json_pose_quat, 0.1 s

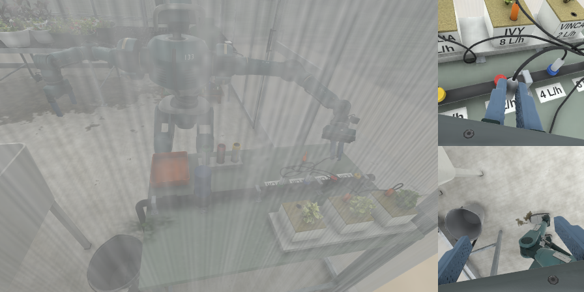R 170 -519 129, 0 0 -100, -100 0 0, 110. L 444 665 121, 75 -21 -63, -28 -96 -2, 13. Base. Camera 1039 164 644, -77 4 -63, 1 100 6
{"right": {"position": [0.170, -0.519, 0.129], "rotation": [0.001, -0.707, 0.708, 0.001], "gripper": 0.110}, "left": {"position": [0.444, 0.665, 0.121], "rotation": [0.053, 0.893, -0.129, 0.429], "gripper": 0.013}, "base": [0.000, 0.000, 0.000]}

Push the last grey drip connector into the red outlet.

{"right": {"position": [0.170, -0.519, 0.130], "rotation": [0.000, -0.707, 0.708, 0.000]}, "left": {"position": [0.459, 0.678, 0.125], "rotation": [0.042, 0.856, -0.090, 0.507], "gripper": 0.000}}
